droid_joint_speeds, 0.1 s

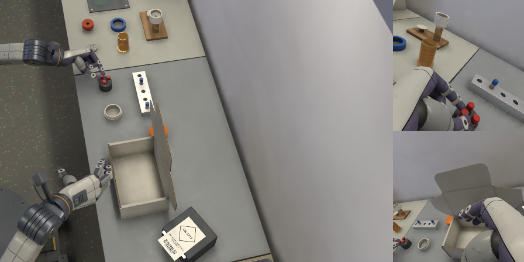R joints 16 54 11 129 87 -68 61, 460 -212 284, 3 85 -53, 100 -4 0, 96, tips 15 -10 124, 21 99 126, 4 104 126, -12 105 122, -28 103 103. L joints -2 33 -7 121 12 -50 92, 558 252 55, 58 -59 -56, -72 -70 0, 2, tips 15 -33 124, 16 -55 125, 6 -45 63, -10 -42 56, -22 -42 51. Torso joints 625. Camera 488 -866 1503, 20 49 -85, 97 -25 8

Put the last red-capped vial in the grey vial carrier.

[0.01, 0.00, -0.01, 0.00, 0.00, 0.00, 0.00, 0.00, 0.000, 0.000, 0.000, 0.000, 0.000, 0.000, 0.000, 0.000, 0.000, 0.000, 0.000, 0.000, 0.000, 0.000, 0.000, -0.01, -0.01, 0.01, -0.02, 0.00, 0.02, -0.02, 1.00, 0.000, 0.050, 0.010, 0.000, -0.041, 0.011, 0.000, 0.000, 0.000, 0.000, 0.019, 0.000, 0.000, 0.000, 0.000, -0.001]
